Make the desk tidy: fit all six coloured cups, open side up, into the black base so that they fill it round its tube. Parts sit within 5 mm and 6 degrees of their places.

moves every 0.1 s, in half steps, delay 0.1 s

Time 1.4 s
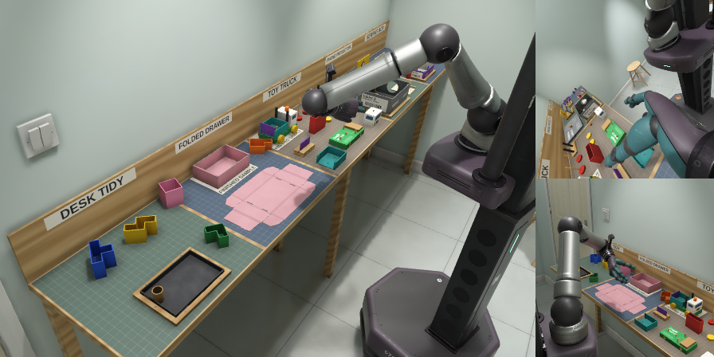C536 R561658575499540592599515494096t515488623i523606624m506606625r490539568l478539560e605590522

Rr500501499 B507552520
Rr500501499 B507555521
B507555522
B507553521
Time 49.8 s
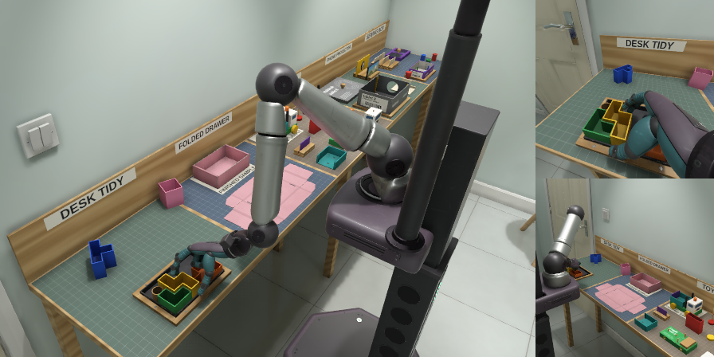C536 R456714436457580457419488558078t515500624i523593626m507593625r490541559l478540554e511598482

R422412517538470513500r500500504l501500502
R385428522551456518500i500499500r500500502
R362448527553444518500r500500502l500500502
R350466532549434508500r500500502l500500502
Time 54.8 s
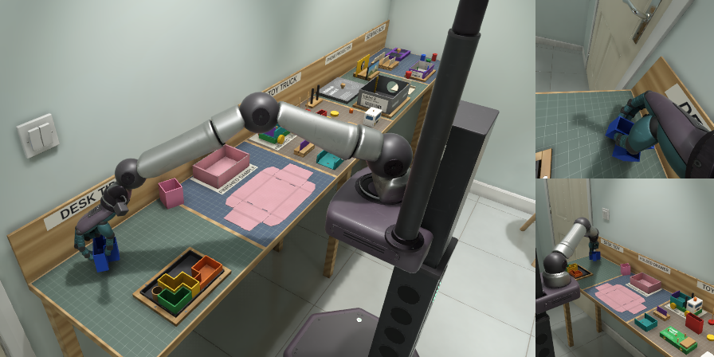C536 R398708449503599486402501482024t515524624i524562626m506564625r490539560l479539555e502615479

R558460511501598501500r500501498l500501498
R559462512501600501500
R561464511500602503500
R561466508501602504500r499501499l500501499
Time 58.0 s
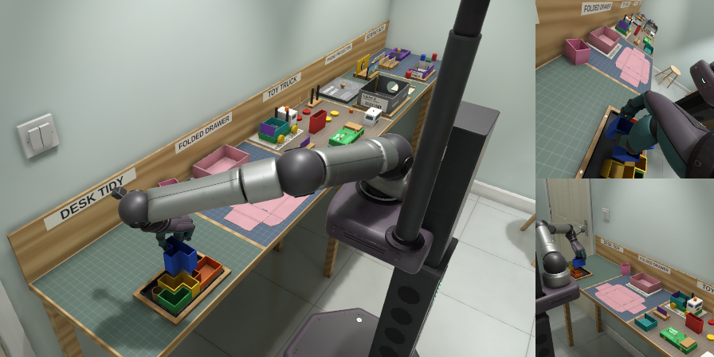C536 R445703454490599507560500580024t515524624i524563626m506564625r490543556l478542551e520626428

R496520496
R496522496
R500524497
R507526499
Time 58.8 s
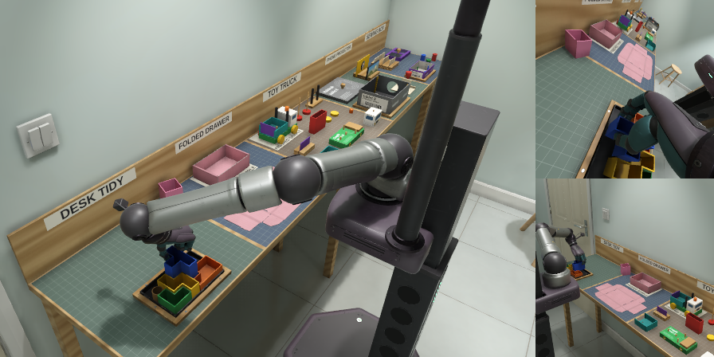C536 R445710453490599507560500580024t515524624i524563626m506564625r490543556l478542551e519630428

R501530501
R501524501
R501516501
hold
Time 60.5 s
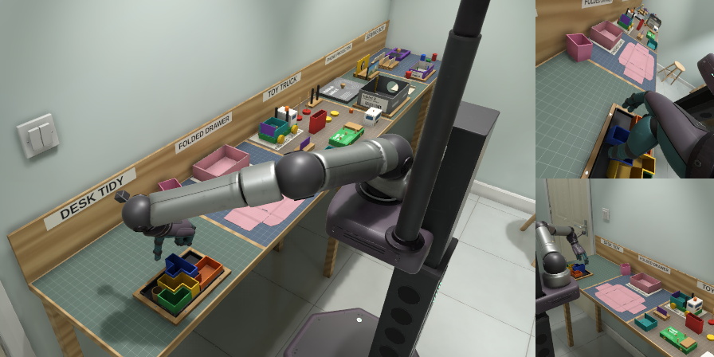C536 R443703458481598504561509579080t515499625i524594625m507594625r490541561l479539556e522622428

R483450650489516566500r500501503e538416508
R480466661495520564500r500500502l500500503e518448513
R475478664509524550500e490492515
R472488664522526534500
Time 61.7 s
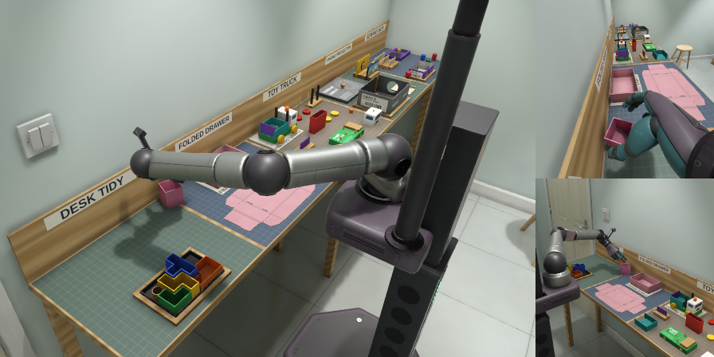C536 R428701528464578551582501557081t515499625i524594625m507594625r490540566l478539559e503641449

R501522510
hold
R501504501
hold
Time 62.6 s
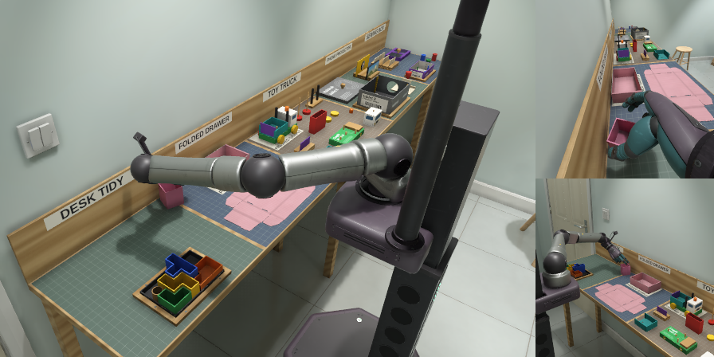C536 R427705530464578552582500557077t515501625i524592625m507593625r490540566l478539559e502645450

R503556500t500503500i500497501m500498500
R504552501t500501500i500500501m500499500
R504540501i500501500
R504526501t500499500
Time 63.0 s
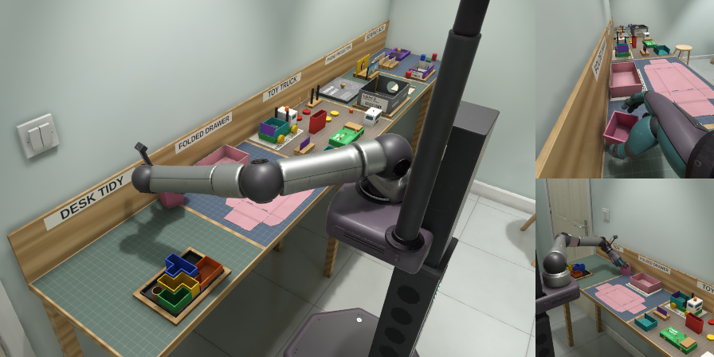C536 R427714530465578552583500556072t515504625i524590626m506591625r490540566l478539559e501650452

hold
hold
hold
R503498500
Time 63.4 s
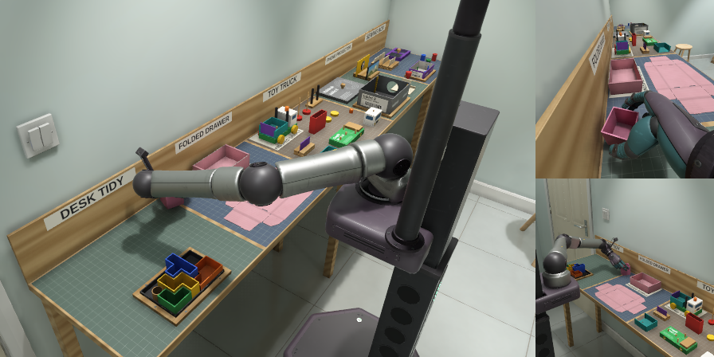C536 R427716530465578552583500556073t515503625i524591625m506591625r490540566l478539559e501651452

hold
Rt500504500i500494500m500495500
hold
Ri500494500m500495500
Rt500504500i500495500m500495500
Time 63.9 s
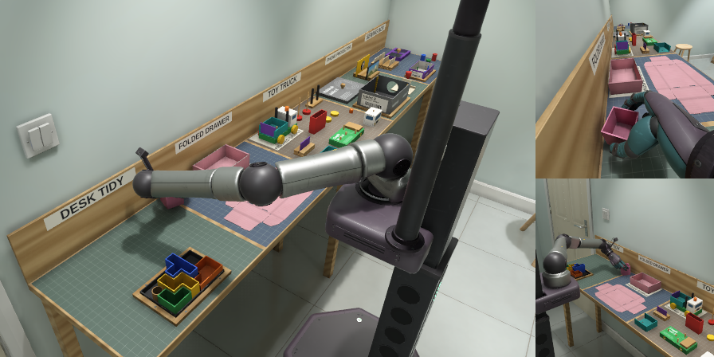C536 R427716530465578552583500556064t515506625i524585625m506586625r490540566l478539559e501651452

Ri500495500m500495500
Rt500504500i500495500m500495500
Rt500504500i500495500m500495500
Rt500499500i499500500m500495500
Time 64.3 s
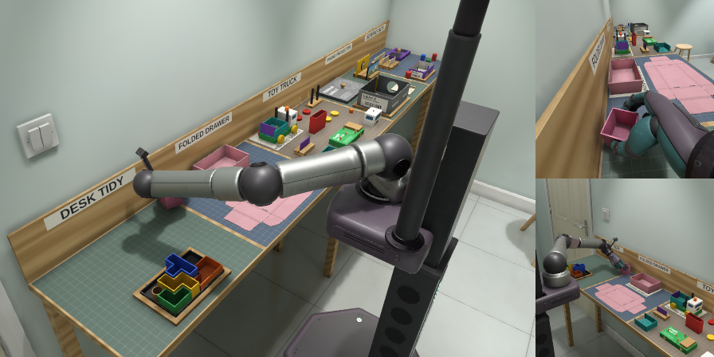C536 R427716530465578552583500556056t515509625i524580625m506581626r490540566l478539559e501651452

Rt500502500i499499500m500499500
Rt500508500i499497500m500498499r500500498l501500499
R503494500t500512499i500495500m500497499r500500497l501500497
R504478499
R506456494500494500500t501511499i500494499m500494499r500500497l501500497
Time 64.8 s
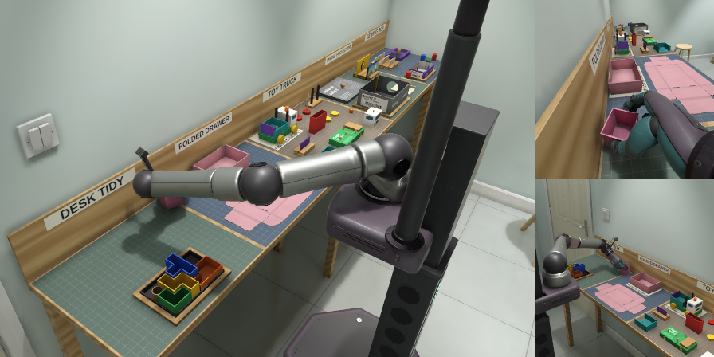C536 R427716530465578552583500556055t515510625i523580626m506580625r490540564l479539557e501651452

R513434476500478500500r500500497
R523422455500458500500l500500498
R534426434500438500500r500500497l500500498
R542436423500424500500
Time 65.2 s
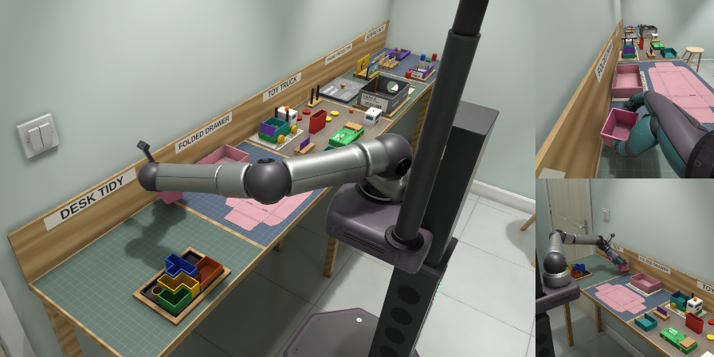C536 R429705523456578544571500571054t515510624i524579625m507579625r491540560l479539554e508639439

R545450417500414500500r500501497l500501498
R548460415500412500500
R547468413501410501500
R545474412501410501500r499501499l500501499
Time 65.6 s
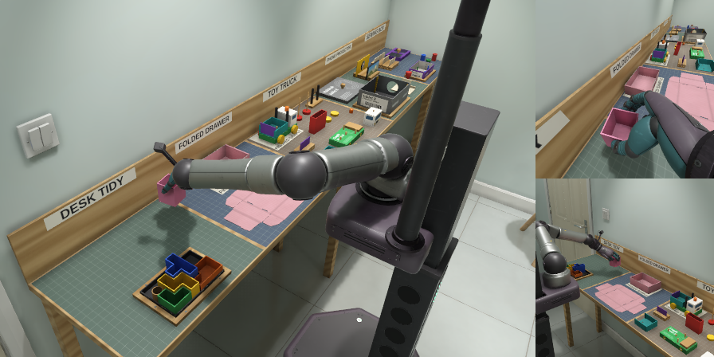C536 R435698509440578518530500596054t515510624i524579625m507579625r491541557l479540552e525621425

R544478410501410501500
R543480409500410500500
R541482407500408500500r500501499l500501499
R540482406500408500500
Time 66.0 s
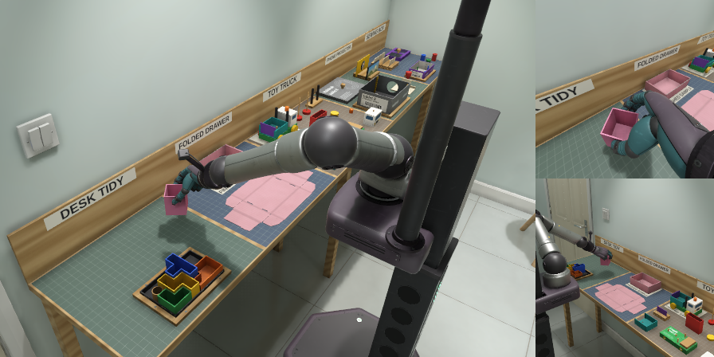C536 R442695493439578487480500598054t515510624i524579625m507579625r490542557l478541551e534601430

R537482406499408501500
R537484403499408501500e510410610
R536488399499412501500e504432599
R538494396499420501500e502454576
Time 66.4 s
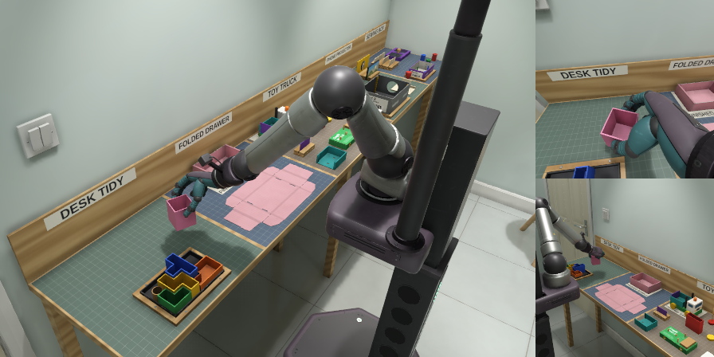C536 R448693477453578460435500576054t515510624i524579625m507579625r490542556l478542551e537586446

R534510409499442501500e495482538
R528524428499464501500e490506501
R518532455e485520484
R510530479e482522481
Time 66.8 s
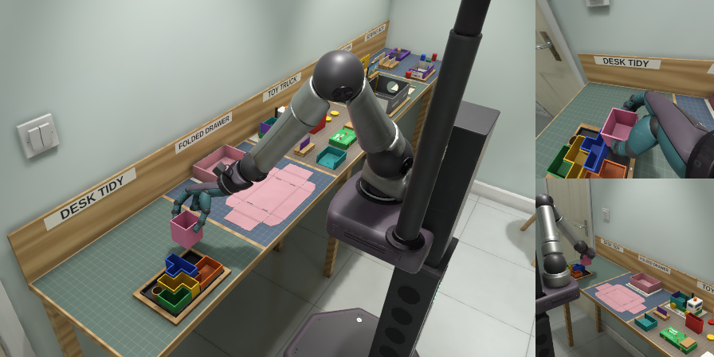C536 R453696464464578449418499557054t515510624i524579625m507579625r490542556l478542551e536584449

Re486516488
hold
hold
hold
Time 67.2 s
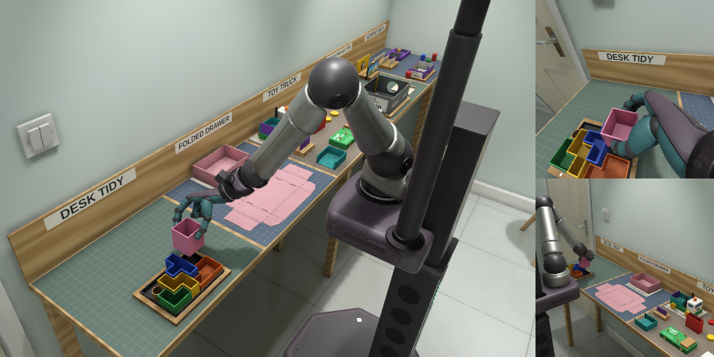C536 R453698463465578448417500556054t515510624i524579625m507579625r490542556l478542551e534586448

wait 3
R503504497
R503510492501500499500
R503516492
R501520496
R503524500
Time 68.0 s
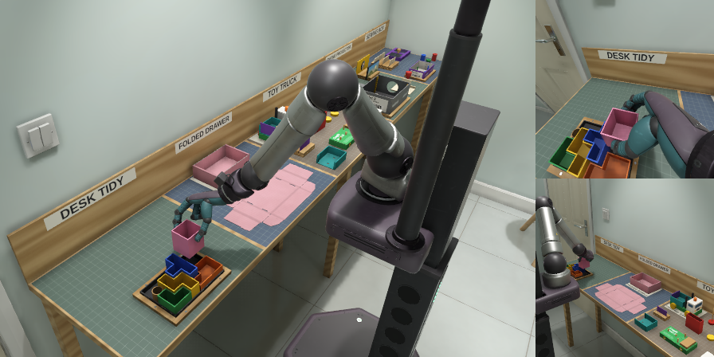C536 R453700462465578449417500556054t515510624i524579625m507579625r490542556l478542551e533588446

R501530501
R503534503e479534478
R503534500
R504534493
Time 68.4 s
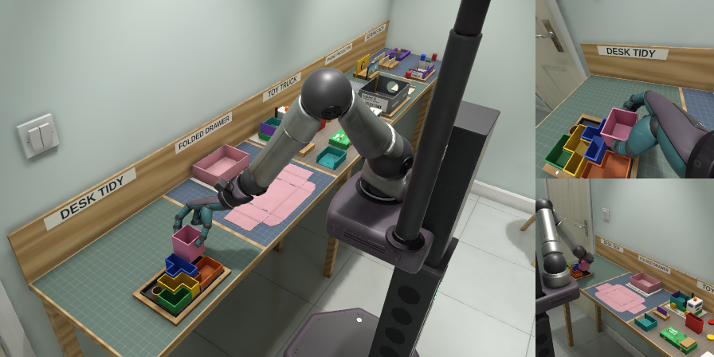C536 R453705462465578449417500556054t515510624i524579625m507579625r490542556l478542551e530593444

R504530490
R504528490
R504528496
R503530500
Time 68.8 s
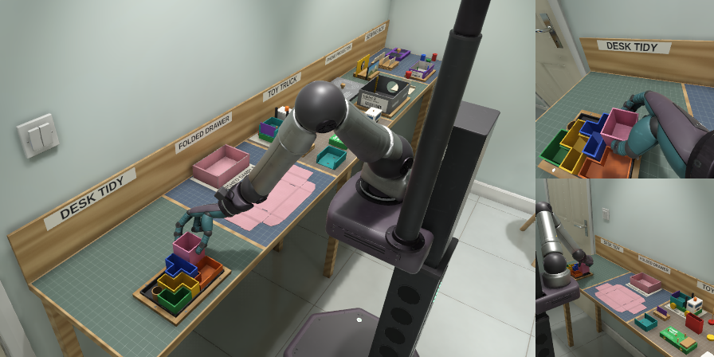C536 R453710460465578449417500556054t515510624i524579625m507579625r490542556l478542551e527597441

R503532506
R501526507
R503518506
hold
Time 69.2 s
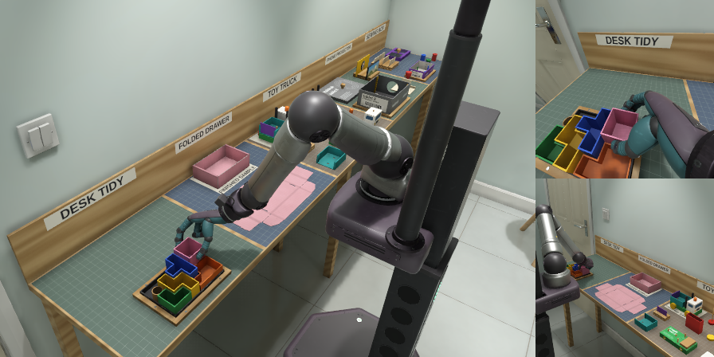C536 R453715461465578449417500556054t515510624i524579625m507579625r490542556l478542551e524601440

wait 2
R503500500t501508500i499496500m500496499r500501500
R504498499t500503500i500499500m500499500r500501500
R506498497t500499500i500501500m500501500r500499500
R506494497t500497500i500503500m500503500r500499500e509498492
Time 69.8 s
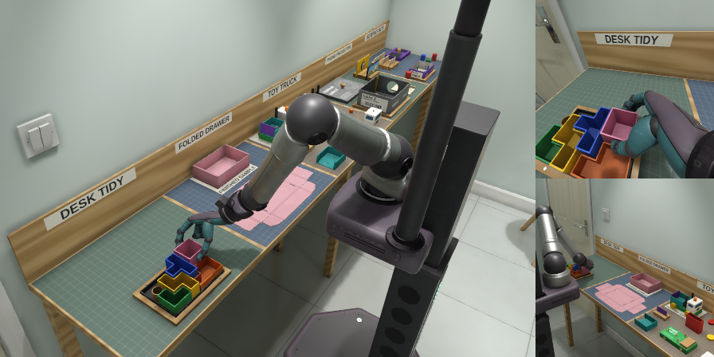C536 R454716461465578449417500556055t516510624i524580625m507580625r490543556l478542551e524602440

R506478497t500495500i500505500m500505500e516482499
R504456501t500483500i500518500m500518500r500499504l500498504e525464509
R504426507t500480498i500524499m500524500l500499503e541436525
R505402520501502501500i500518499r500499507l501498506
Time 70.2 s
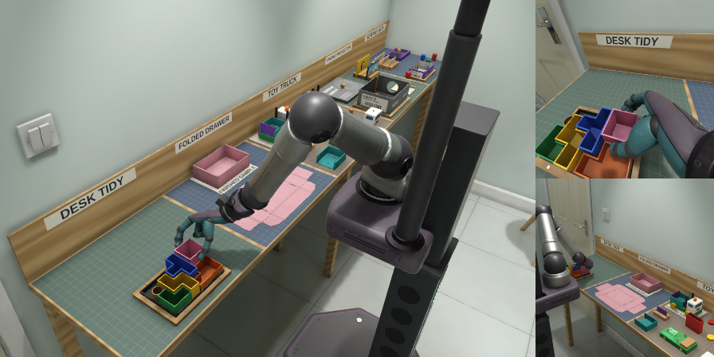C536 R454712461465578449417500556080t516498625i524593626m507593626r490541558l478541553e528597441

R512388550504508504500m499509499l500500503
R518388585508514506500r500499504l500500503
R526406619513522507500t499500500r500500502l500500502e556436543
R530428641518530510500r500500502e541464519
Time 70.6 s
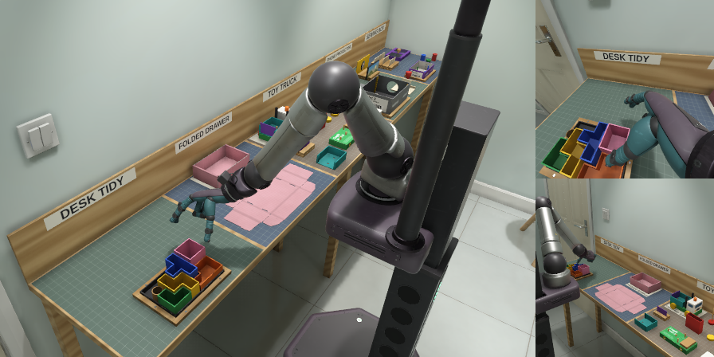C536 R455697467462579451419497559096t516488623i524606624m506606625r490540564l478540557e536585447

R533450652524536510500e519496488
R531466656528542512500l501500501e496520465
R533478660528546512500e477542453
R534486662530548510500l500499501e460560450
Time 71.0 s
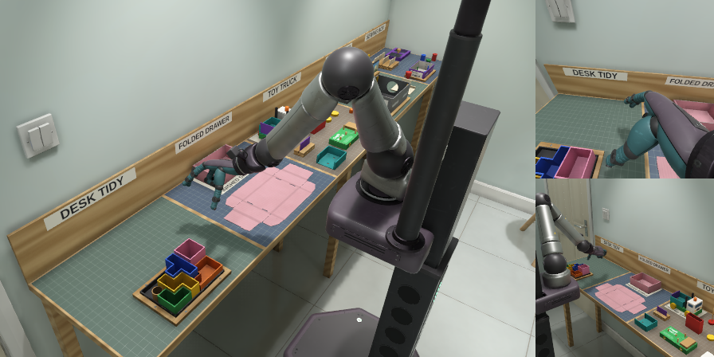C536 R460687494449581472434484573096t515488623i524606624m506607625r490540566l479540559e539583447

R534490662528546509500l500499501e447570457
R537492662528546506500e438574468
R540494662524546505500e432574482
R544494661523546503500
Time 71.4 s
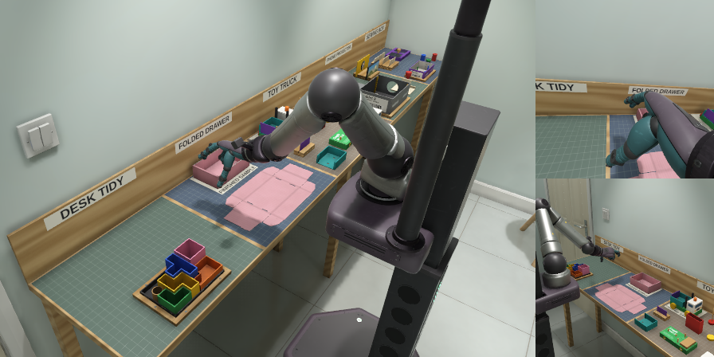C536 R465686521442581499455469584096t515488623i524606624m506607625r490540566l479539560e530594442

R548494659520544500500
R554496659517544497500
R557496659513542496500e430550548
R561496658510540496500e434542564
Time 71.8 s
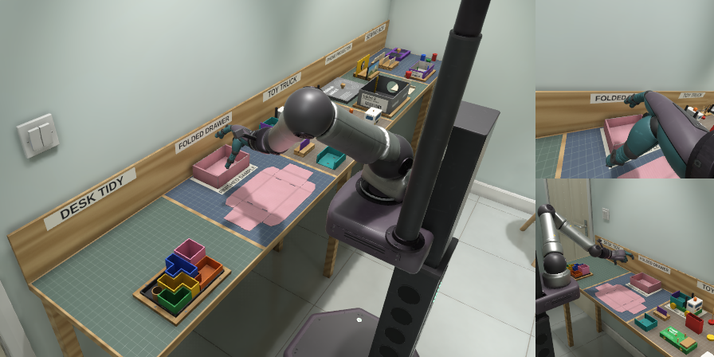C536 R472685548444580521477460589096t515488623i524606624m506607625r490540566l479539560e519603447

R567496655506540497500e441530580
R571494654501540496500e450516595
R578494653497538497500e460500608
R584496650493536496500
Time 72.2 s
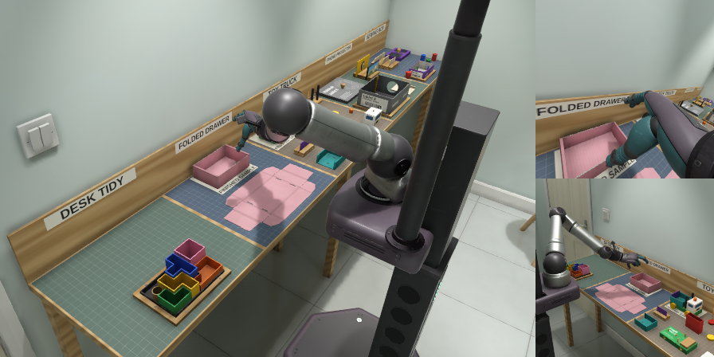C536 R482684574452581535495458591096t515488623i524606624m506607625r490540566l479539560e510606461

R590496647490536498500
R595496644487536498500
R601496642483534500500
R608496638480532503500
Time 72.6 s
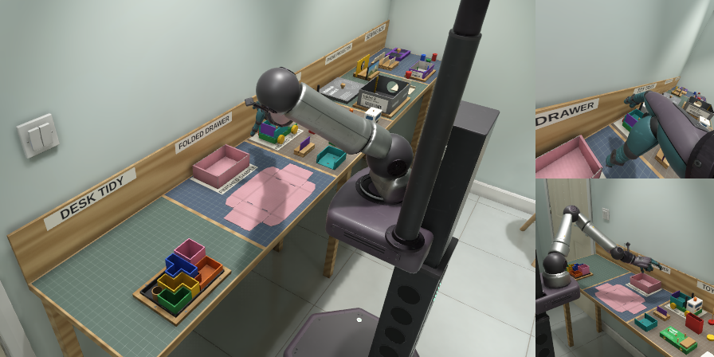C536 R496684597461584538513464592096t515488623i524606624m506607625r490540566l479539560e510600484

R614496632477532505500
R618496628474532508500
R618496622473530509500
R617494618474528511500
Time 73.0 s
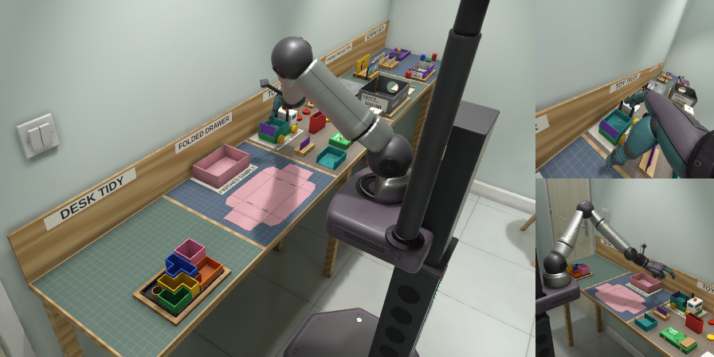C536 R514685618465587534530477592096t515488623i524606624m506607625r490540566l479539560e523590511

R616494611476526512500
R611494606477524514500
R611498604477524517500
R617504609478522518500
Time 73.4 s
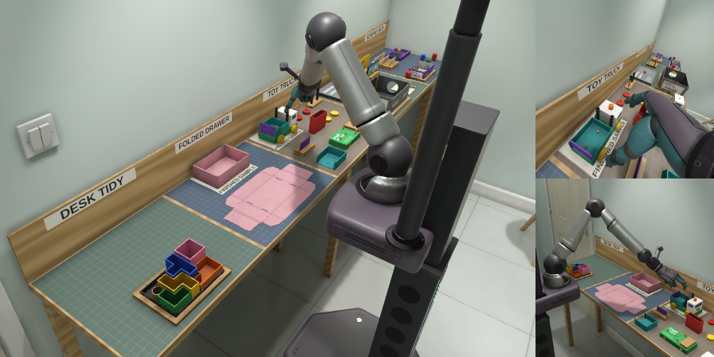C536 R531685636463589526544492589096t515488623i524606624m506607625r490540566l479539560e547585532

R621516614480520517500
R623532612484518515500
R610548599489514511500
R585566574
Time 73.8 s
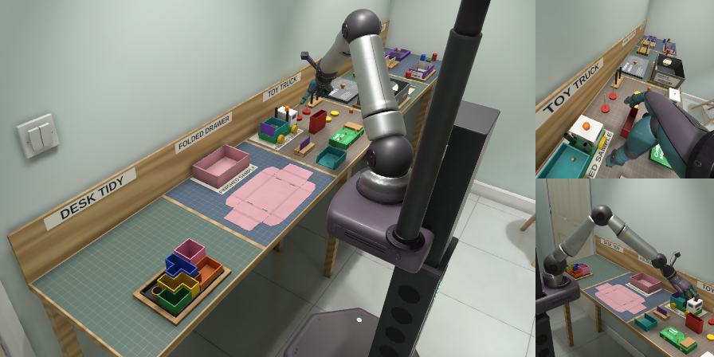C536 R549689654458588520554506584096t515488623i524606624m506607625r490540566l479539560e571592550

R554570548497504506500
R528560523
R514540509
R506520500
